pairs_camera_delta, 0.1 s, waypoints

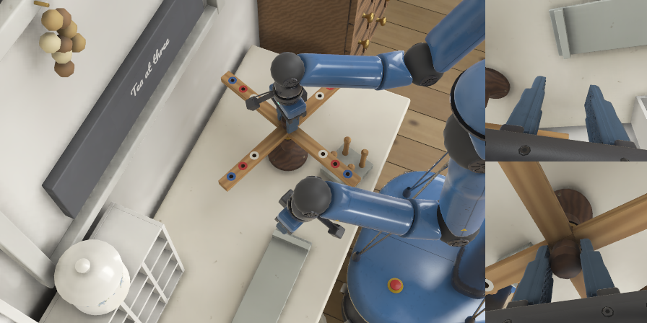R 113 -100 1624, 6 46 89, -49 -76 43, 33. L 110 133 1479, -12 29 95, -71 65 -28, 46. Base. Camera 2239, -6 -46 -89

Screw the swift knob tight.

R: position x=+0 y=+0 z=+0 rotation rx=+0.0 ry=+0.2 rz=+0.4 grip=-11 | L: position x=+0 y=+0 z=+0 | base forward=+0 left=+0 turn_left=+0.0
